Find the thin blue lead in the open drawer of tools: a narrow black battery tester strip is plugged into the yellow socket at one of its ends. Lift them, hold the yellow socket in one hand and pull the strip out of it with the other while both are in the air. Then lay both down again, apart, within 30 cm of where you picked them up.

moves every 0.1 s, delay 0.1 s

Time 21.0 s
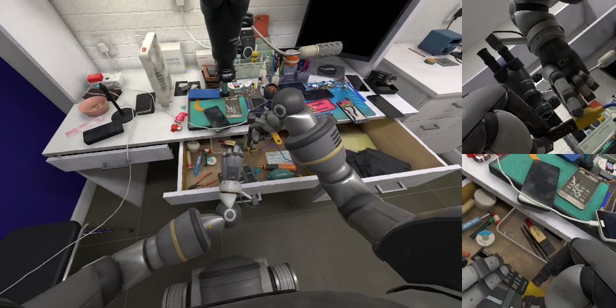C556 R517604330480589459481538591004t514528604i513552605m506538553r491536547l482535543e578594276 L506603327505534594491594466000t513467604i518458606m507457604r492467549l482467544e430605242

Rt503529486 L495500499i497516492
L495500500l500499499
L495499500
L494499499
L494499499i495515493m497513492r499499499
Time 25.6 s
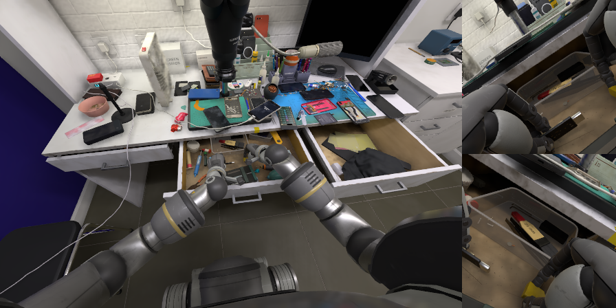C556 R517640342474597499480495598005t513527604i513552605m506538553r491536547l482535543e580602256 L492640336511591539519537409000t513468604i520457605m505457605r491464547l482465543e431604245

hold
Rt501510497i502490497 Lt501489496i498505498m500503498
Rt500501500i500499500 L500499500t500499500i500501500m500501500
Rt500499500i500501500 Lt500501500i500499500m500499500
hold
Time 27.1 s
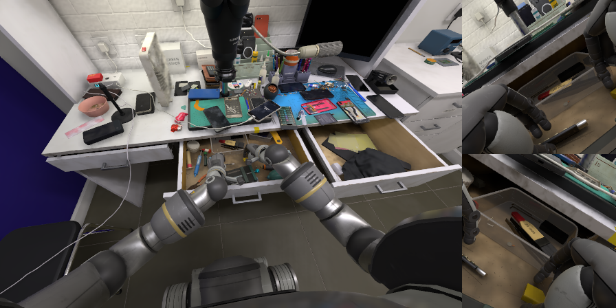C556 R517640342474597499480495598015t512520605i513559605m506536561r491534553l482533547e580602256 L492640336511591539519537409014t513474605i520448606m506448605r491466553l482467548e431604245

R501490499r500500502l500500501 L501499495
R501486499l500500501 L502499493r500500501
R503482498501500500500l500500502 L501497493
R504478497502500501500 L500491493
R506474495503500501500m500500501 L498483492
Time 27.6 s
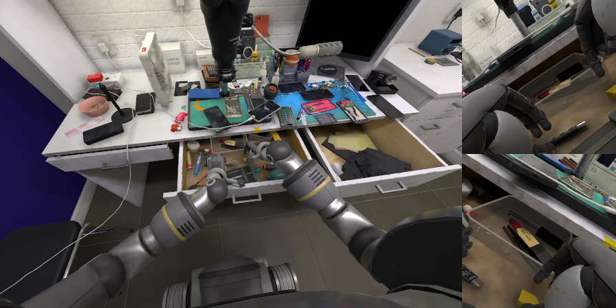C556 R518633341474597500480494598015t512520605i513559605m506537562r492534555l482533550e582601256 L492638333511591539519537409014t512474605i520448606m506447605r491466555l482467550e430604243

R509471494505500501500 L495474490
R512470492506500501500 L488467488499500499500e481494497
R514470491507500502500 L480462486498501497500e472491496
R514471491507500502500 L472461485497501496500e467488494
R515475491506500501500 L467465484497501496500e464485492
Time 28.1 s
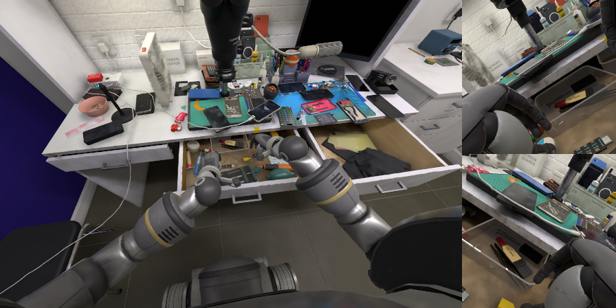C556 R523619339472595509480485597015t512520605i513559605m506537563r492534555l482533550e589598252 L487624328513591538519536409014t512474605i520448606m506447605r491466555l482467550e423602241

R515478492505500501500 L465468486497501497500
R513481493504500501500 L466472488497501497500
R511485494504500501500 L470477490497501497500
R509489495503500501500 L476484493
R506492497 L485490495499500499500
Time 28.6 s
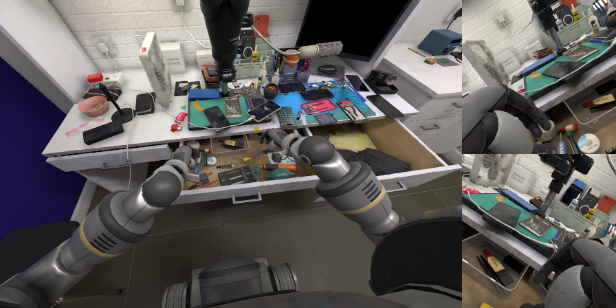C556 R531607334470593519481475595015t512520605i513559605m506537563r492534555l482533550e598593245 L469607320520593532519529406014t512474605i520448606m506447605r491466555l482467550e402592236

L494496498
L498499500
hold
hold
hold
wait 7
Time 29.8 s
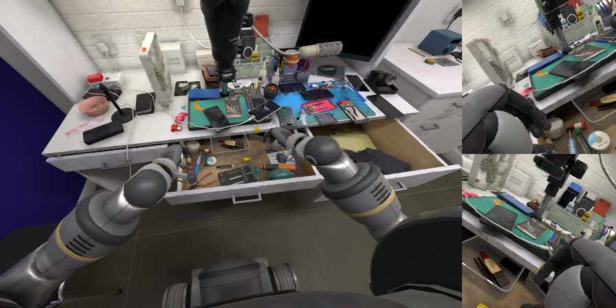C556 R532605334470593519481474595015t512520605i513559605m506537563r492534555l482533550e599593245 L466605319520593532520528406014t512474605i520448606m506447605r491466555l482467550e400590235

hold
hold
hold
hold
hold
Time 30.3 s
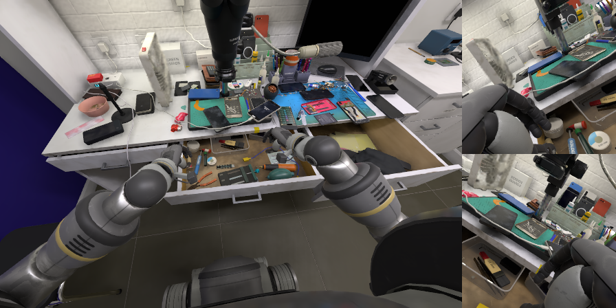C556 R532605334470593519481474595015t512520605i513559605m506537563r492534555l482533550e599593245 L466605319520593532520528406014t512474605i520448606m506447605r491466555l482467550e400590235

done
